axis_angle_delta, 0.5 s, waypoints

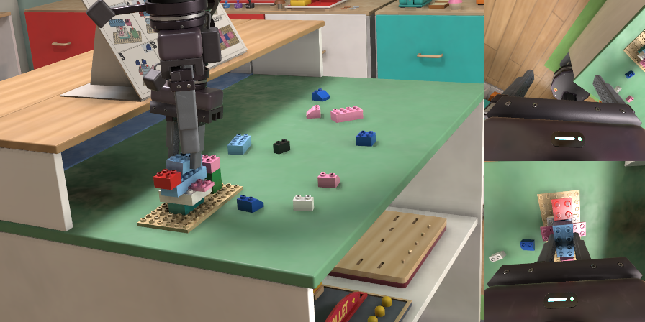R 597 -39 92, 12 7 -99, 95 -29 10, 31. L 492 283 246, 0 0 -100, 26 -97 0, 110. Base. Camera 241 1167 519, 20 -92 -33, -98 -18 -8

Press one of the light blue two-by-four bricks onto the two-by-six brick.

right position: 0.0 0.2 -0.4; rotation: -0.32 -0.03 0.95 0.9; gripper: 0.1
left position: 0.0 0.0 0.0
base: 0.0 0.0 0.0
